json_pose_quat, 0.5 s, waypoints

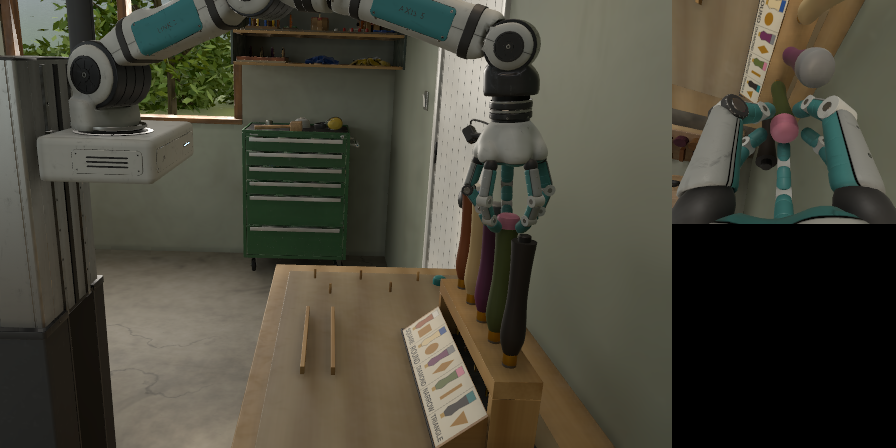R 748 -276 1192, 9 2 -100, 84 -53 7, 45, tips 0 -30 146, 29 -10 146, 18 25 146, -18 24 146, -29 -9 146. Base. Camera 469 -1127 1418, 2 96 -27, 100 -1 3
{"arm": {"position": [0.748, -0.276, 1.192], "rotation": [0.015, 0.874, 0.484, 0.045], "gripper": 0.045, "thumb": [0.000, -0.030, 0.146], "index": [0.029, -0.010, 0.146], "middle": [0.018, 0.025, 0.146], "ring": [-0.018, 0.024, 0.146], "little": [-0.029, -0.009, 0.146]}, "base": [0.000, 0.000, 0.000]}

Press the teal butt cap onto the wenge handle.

{"arm": {"position": [0.748, -0.276, 1.217], "gripper": 0.046, "thumb": [0.000, -0.031, 0.146], "index": [0.030, -0.010, 0.147], "middle": [0.019, 0.025, 0.146], "ring": [-0.019, 0.025, 0.146], "little": [-0.029, -0.010, 0.146]}}
